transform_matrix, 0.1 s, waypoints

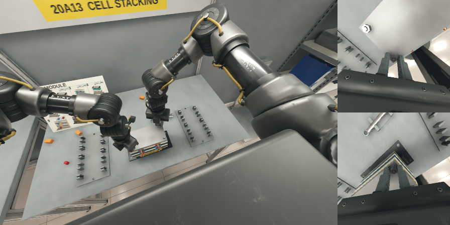R 459 -99 1020, 0 0 -100, -50 -87 0, 20. L 383 74 1021, 0 0 -100, -81 -59 0, 20. Base. Camera 118 -26 1602, 55 -21 -81, -35 -94 0
right matrix: 0.865 -0.501 0.001 0.459 -0.501 -0.865 0.004 -0.099 -0.001 -0.004 -1.000 1.020; gripper: 0.020
left matrix: 0.589 -0.808 -0.002 0.383 -0.808 -0.589 0.000 0.074 -0.001 0.002 -1.000 1.021; gripper: 0.020
base: 0.000 0.000 0.000

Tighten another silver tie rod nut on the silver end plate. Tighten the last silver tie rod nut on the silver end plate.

right matrix: 0.863 -0.505 0.001 0.459 -0.505 -0.863 0.004 -0.099 -0.001 -0.004 -1.000 1.021; gripper: 0.000
left matrix: 0.584 -0.812 -0.002 0.382 -0.812 -0.584 -0.002 0.074 0.000 0.002 -1.000 1.021; gripper: 0.000
